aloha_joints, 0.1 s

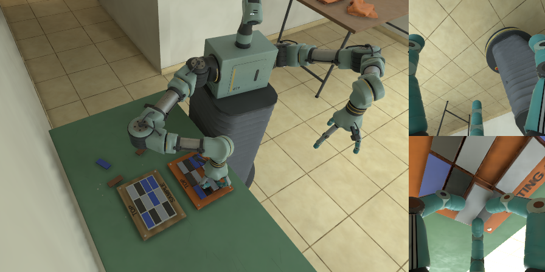R joints 79 59 -83 121 -132 110 107, 414 -282 832, 0 0 -100, -16 99 0, 30, tips 0 -26 133, 18 12 132, -18 12 132. L joints 117 24 -98 79 -108 121 -77, 533 129 1077, 0 0 -100, 0 -100 0, 142, tips 0 82 147, 71 -41 147, -71 -41 147. Torso joints 285. Base. Camera 910 -632 1830, -56 32 -76, 41 91 8
[2.045, 0.422, -1.703, 1.384, -1.889, 2.121, -1.337, 1.00, 0.000, 0.082, 0.147, 0.071, -0.041, 0.147, -0.071, -0.041, 0.147, 1.372, 1.023, -1.450, 2.108, -2.307, 1.920, 1.863, 0.21, 0.000, -0.026, 0.133, 0.018, 0.012, 0.132, -0.018, 0.012, 0.132, 0.285, 0.000, 0.000, 0.000]

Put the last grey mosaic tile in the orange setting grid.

[2.045, 0.422, -1.703, 1.384, -1.889, 2.120, -1.337, 1.00, 0.000, 0.082, 0.147, 0.071, -0.041, 0.147, -0.071, -0.041, 0.147, 1.366, 1.020, -1.454, 2.110, -2.319, 1.919, 1.877, 0.10, 0.000, -0.022, 0.132, 0.017, 0.009, 0.131, -0.018, 0.009, 0.132, 0.285, 0.000, 0.000, 0.000]
